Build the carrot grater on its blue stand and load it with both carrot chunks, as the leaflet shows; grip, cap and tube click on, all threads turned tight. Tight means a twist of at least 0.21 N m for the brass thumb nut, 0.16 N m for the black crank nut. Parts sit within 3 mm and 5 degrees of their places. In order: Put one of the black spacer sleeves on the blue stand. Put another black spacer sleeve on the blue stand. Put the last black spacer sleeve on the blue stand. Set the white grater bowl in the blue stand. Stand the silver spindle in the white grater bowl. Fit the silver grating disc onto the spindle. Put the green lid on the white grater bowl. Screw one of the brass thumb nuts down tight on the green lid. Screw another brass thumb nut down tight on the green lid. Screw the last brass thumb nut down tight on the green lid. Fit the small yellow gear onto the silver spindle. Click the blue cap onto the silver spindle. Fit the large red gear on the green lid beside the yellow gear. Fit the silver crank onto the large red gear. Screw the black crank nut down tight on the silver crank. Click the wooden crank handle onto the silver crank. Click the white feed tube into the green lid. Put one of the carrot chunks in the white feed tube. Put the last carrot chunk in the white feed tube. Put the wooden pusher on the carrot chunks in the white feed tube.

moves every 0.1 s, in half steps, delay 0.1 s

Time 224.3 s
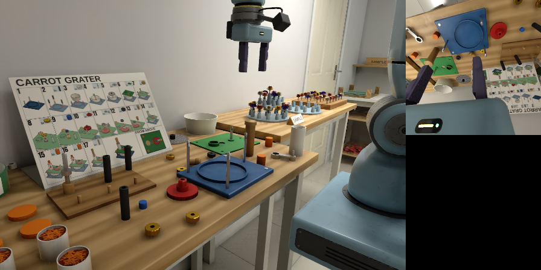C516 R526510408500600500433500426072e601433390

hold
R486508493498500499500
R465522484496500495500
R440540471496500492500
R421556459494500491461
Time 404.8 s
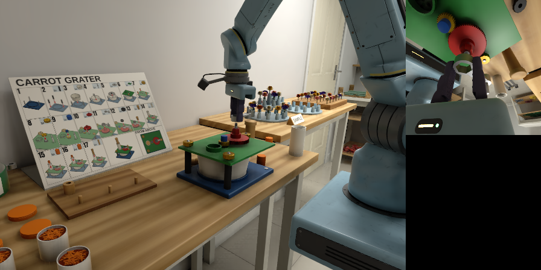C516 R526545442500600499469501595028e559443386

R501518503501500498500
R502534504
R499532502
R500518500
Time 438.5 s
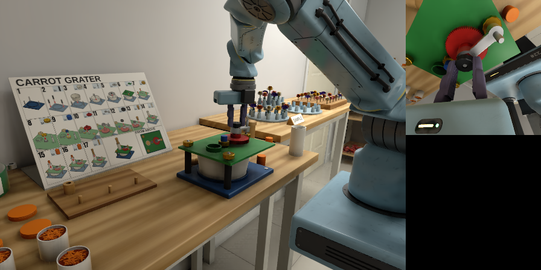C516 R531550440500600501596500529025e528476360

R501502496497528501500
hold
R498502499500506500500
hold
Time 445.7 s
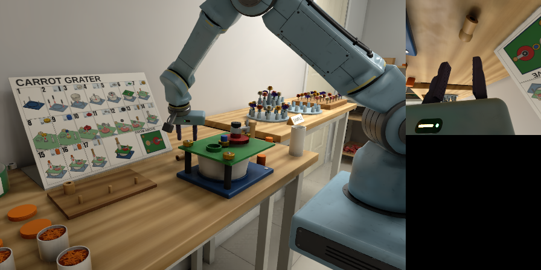C516 R488568466497597524401500489039e534465410

R513498499488400497500
R516500498491396496500
R517502497495396497500
R514506497498394499500
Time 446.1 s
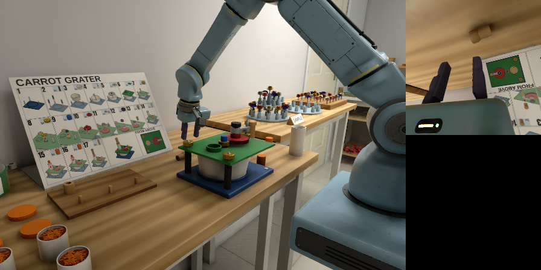C516 R491567466486598511436499423039e546460427

R514508497501396503500
R516508498502398508500
R515510496499396512500
R515512496495402514500
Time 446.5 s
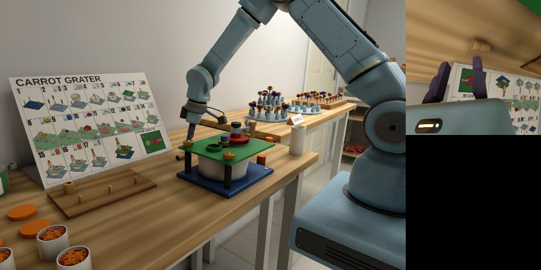C516 R494569465477597497508499400039e559461444

R513512495494408516500
R512510496493428514500
R508510496493448510500
R504508498496472507500
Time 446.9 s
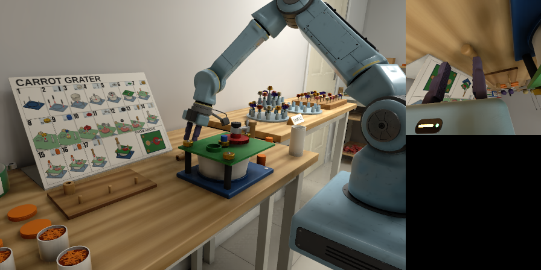C516 R497571464473594480560500420039e569469460

hold
hold
hold
R501492503489492509500
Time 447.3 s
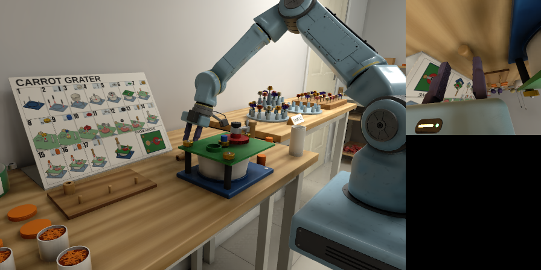C516 R497571464473594478563500422039e570470461

R501486506478482522500
R501504510476480525500
R494528501478484522500
R482546490486490514500
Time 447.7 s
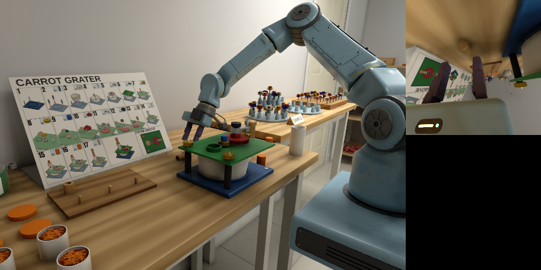C516 R496572465463584460572500431039e580482474

R476552482
R473544479
R480532487500500500473
R491516496
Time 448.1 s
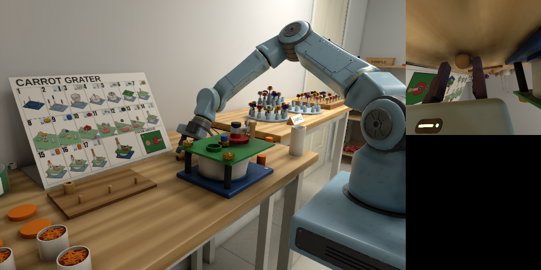C516 R491581462461582457574500432036e575491477

hold
hold
hold
hold
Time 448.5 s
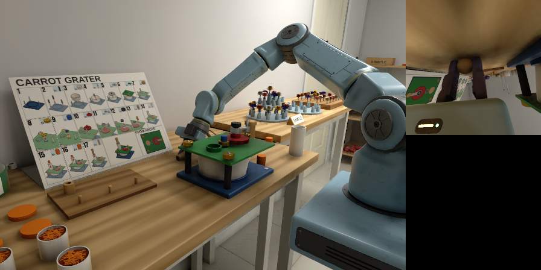C516 R491582462461582457574500432022e575492478

hold
hold
R507476497505500496500
R515448496511500491500
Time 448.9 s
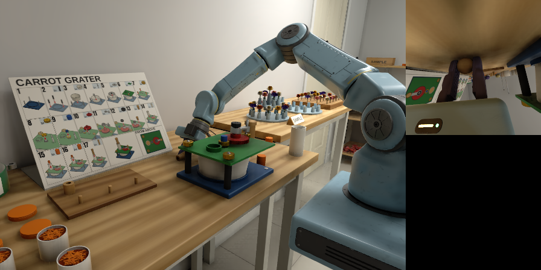C516 R491580462462582458574500432022e575489476

R531426490520500485500
R543420486526500476500
R552414484532500471500e496382396
R557412483538500465500e496386381
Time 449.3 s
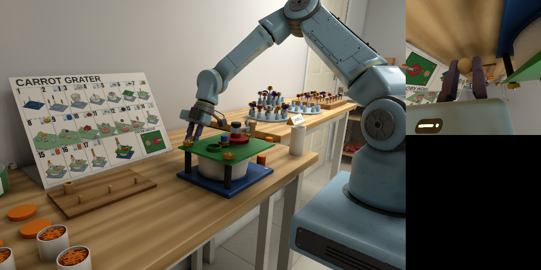C516 R500563459476594475574500432022e575466459

R566412481542500463500
R572410479545500458500
R580412474550500454500
R586420473555500450500
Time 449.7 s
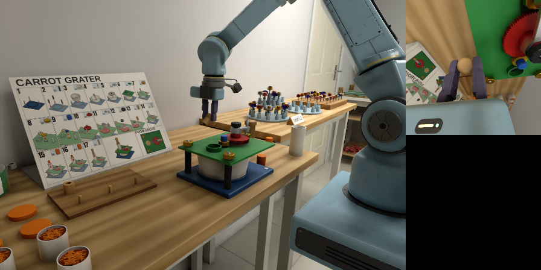C516 R515544454506600507574500432022e575446430

R590440474556500449500
R588464473556500449500
R573492477547500455500
R553512483537500467500
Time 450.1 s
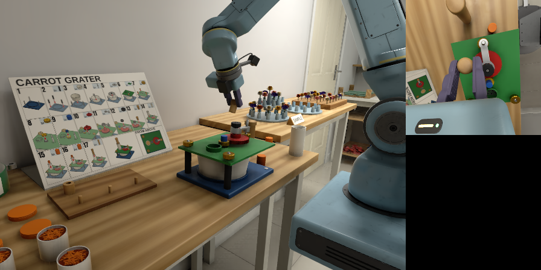C516 R533536448539582543574501432022e573440414

R531518490522498478500
R513512495
R503504499502500497500
hold
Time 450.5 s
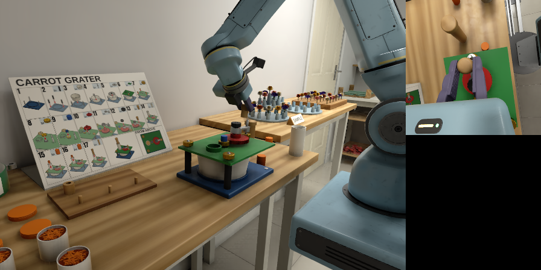C516 R537539446546573551574500433022e569442414

R500500500
R507502507
R518504520501500503500
R522508522
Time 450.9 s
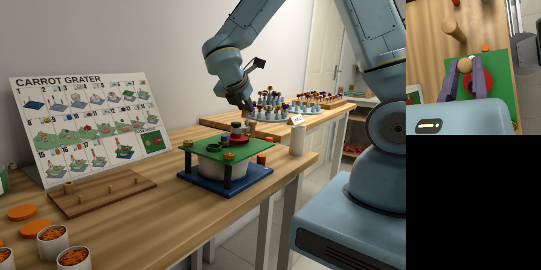C516 R539539448546573551574501433022e570442414

R515514513
R504516505
R500516500
R498514499
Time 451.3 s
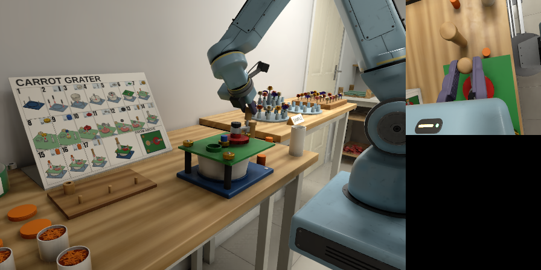C516 R541542450545573551574501433022e569442415

hold
hold
hold
hold
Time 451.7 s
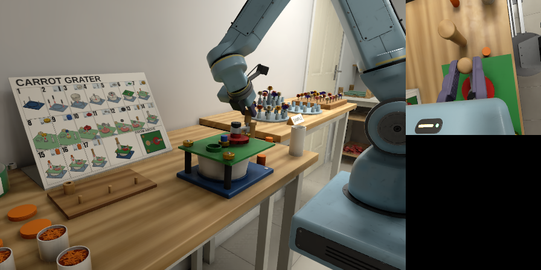C516 R541543450545573551574501433022e569443416

R501512498497500501500
R501524498496500502500
R500528500492500504500
R498524499491500506500
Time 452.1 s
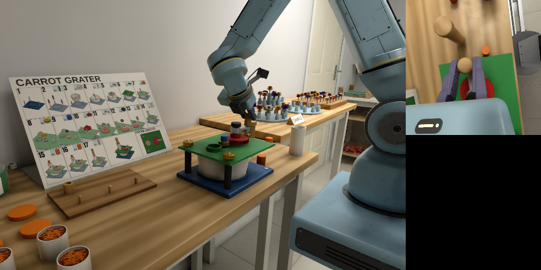C516 R541547450544575549574500433022e567444418

R499518497494500506500
hold
hold
R500494500502498494500
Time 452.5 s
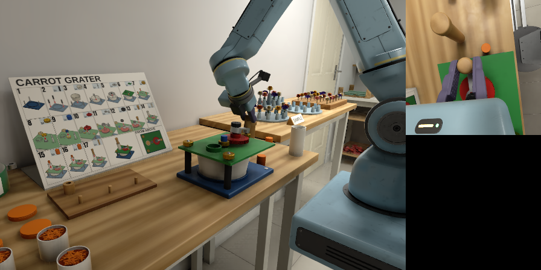C516 R541547450542577548573502432022e568443418

R500478500507498490500
R503478499506500492500
hold
hold
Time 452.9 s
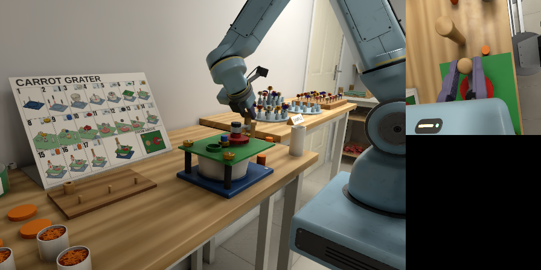C516 R540544449545573550574500433022e568443416

hold
R498496503504494493500
R491494503508486488500
R488498507507476490500
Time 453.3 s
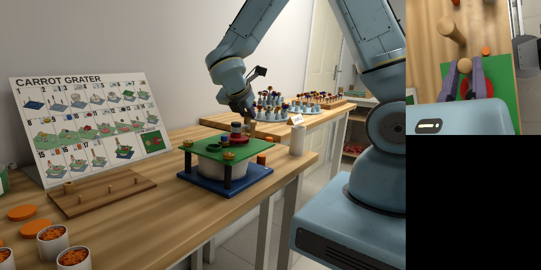C516 R539544450546570555577499437022e566444416

R486500510502468497500e506498499
R487498513500466500500
R488500511500470500500
R496500502500492500500
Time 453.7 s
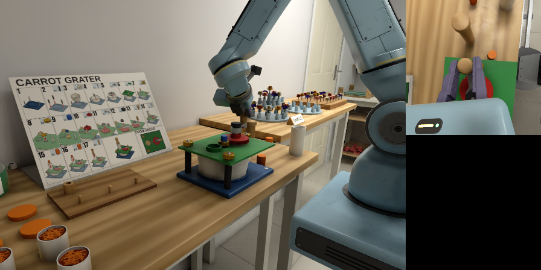C516 R537544452533569565590498457022e568443415

R507500493502516501500
R511500491502528501500
R511500491500528500500
R510502492498522499500
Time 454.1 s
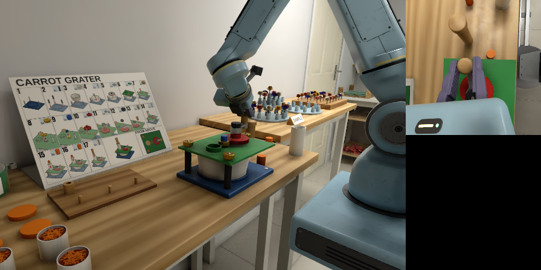C516 R538544450543569559582498443022e566444416

R506502494500516500500
R505502496500512500500
R505504496500510500500
R504504498500508500500
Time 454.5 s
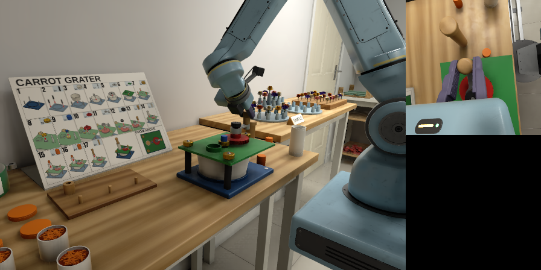C516 R540544449548569554576498435022e565445417

R504502498501508498513
hold
hold
hold
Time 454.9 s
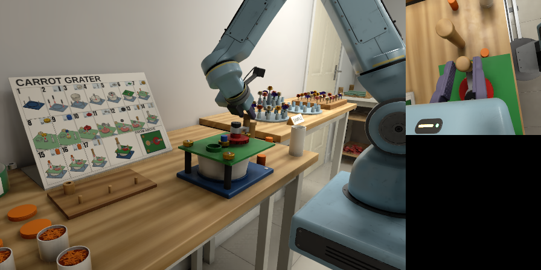C516 R540545449550568553574498432035e564445417

hold
hold
R501504503494496506500
R499508504488492511500
R501506506487492513500
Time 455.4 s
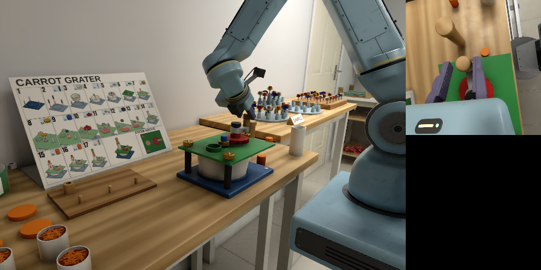C516 R540545449546572551576498434035e566444418

R498506506488492511500
R499504504491494506500
hold
hold
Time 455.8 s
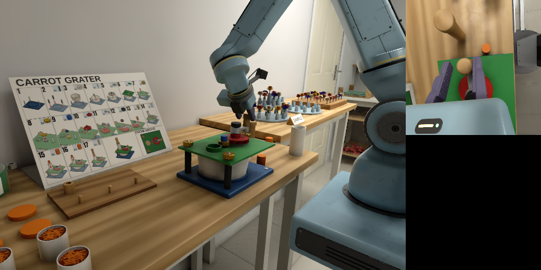C516 R540546450540578548578498438035e570443418

R500498500502500501480
hold
R499500502500500500500
hold
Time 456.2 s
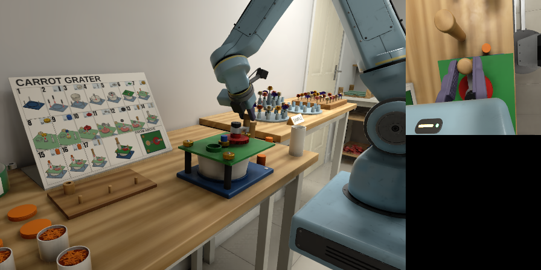C516 R540546450540578549578499438023e570443418

hold
hold
R500500500500502500490
hold
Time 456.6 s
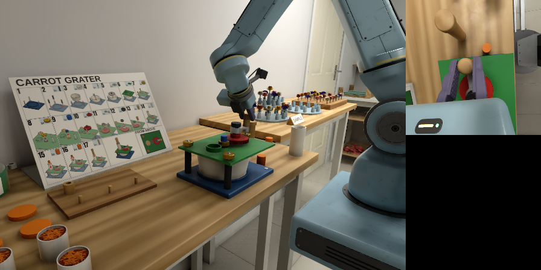C516 R540546450540578548578498437022e570443418

R500500500500500500500
hold
hold
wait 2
R499496497506500494500
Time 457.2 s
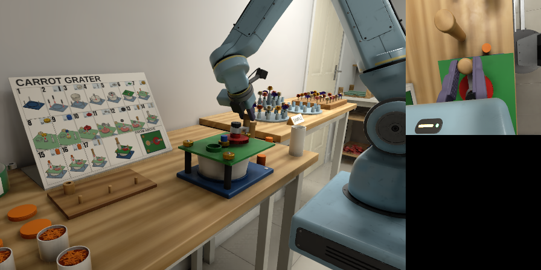C516 R540546450540578548578498437022e570443418

R498490496512502489500
R495488497515498488500
R493490500513492492500
R491494503508482496500
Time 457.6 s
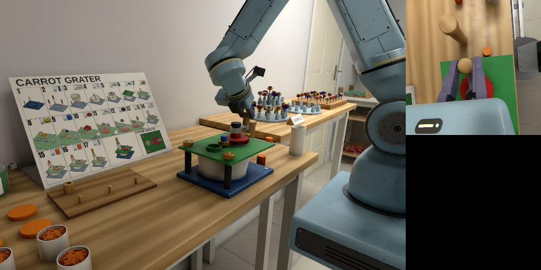C516 R539544450545570556579499439022e566444416

R489498509502472497500
R488500511500468500500
R489500509500472500500
R496498502500494500500
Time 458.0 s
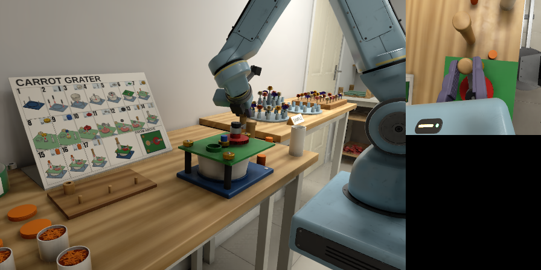C516 R536544452533569565590498457022e568443415

R506500494500518500500
R511500491500528500500
R512500489500528500500
R510502492500522500500
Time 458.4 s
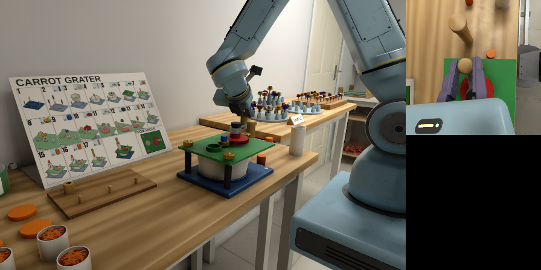C516 R538544450543569559582498443022e566444415

R506502494500516500500
R503502495500512500500
R503504495500510500500
R504504498500508500500
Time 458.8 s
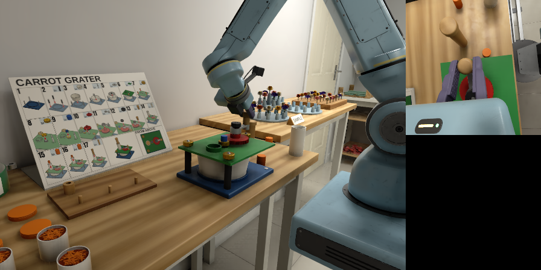C516 R539544449549569554576498435022e564445416

R504502498500506500513
R503502499500504500500
R500502500
R500500500
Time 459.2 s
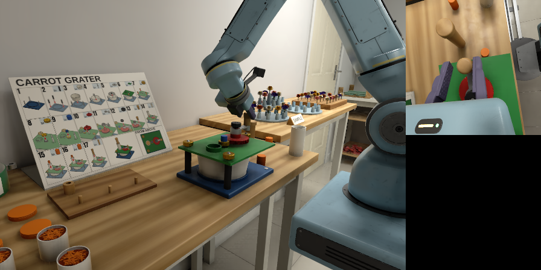C516 R540545449550569553574498432035e564445417

hold
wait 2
R490482483
R480464469
R480460469499502502500
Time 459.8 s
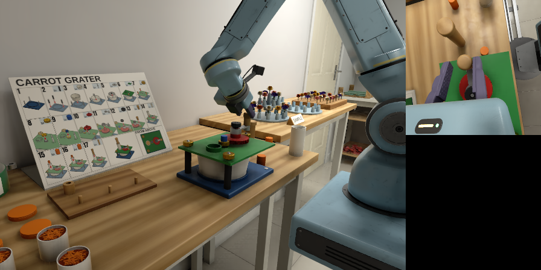C516 R538541445550569553574498432035e565444414

R489468481496508502500
R517476504493520507500
R545482523488530514528
R571496538484540520500
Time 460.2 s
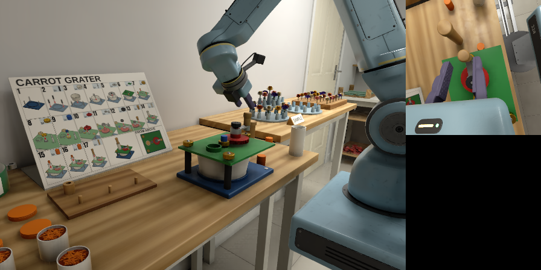C516 R541535445552574542564499423036e572441413

R582510546483548525500
R588526552484554530500
R588538555488556533500
R590548556490556532500
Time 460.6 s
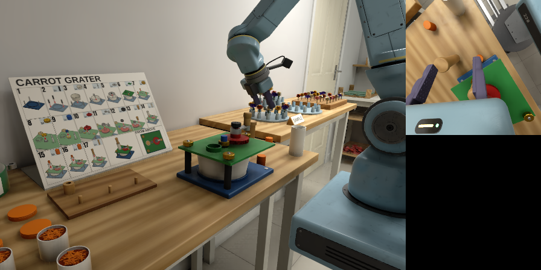C516 R560540456545588513529499404063e584438416

R587554554495552533500e545504540
R579558551498548532500
R573558549500546529500
R557550541502538523500
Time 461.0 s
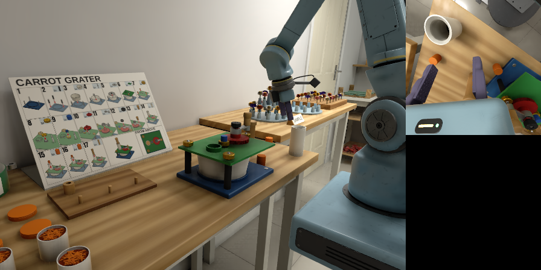C516 R578553468525597497492499400063e593440426

R541536528503524517500
R521518512504512508500
hold
R497500501500500500500
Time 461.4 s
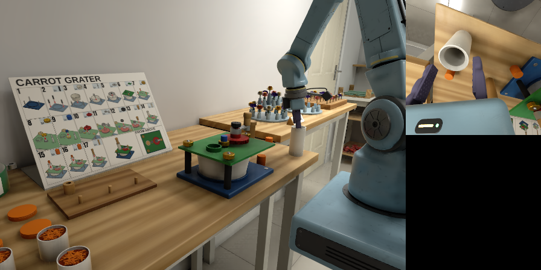C516 R583558471517599496480500402063e596441430

hold
hold
R508524503
R513546506
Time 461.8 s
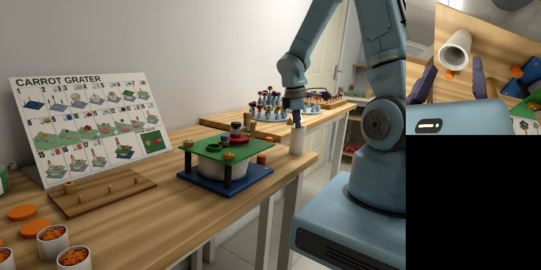C516 R584559471517599496480500402063e595442432

R513548506
R508536503501498498500
R504520501
hold
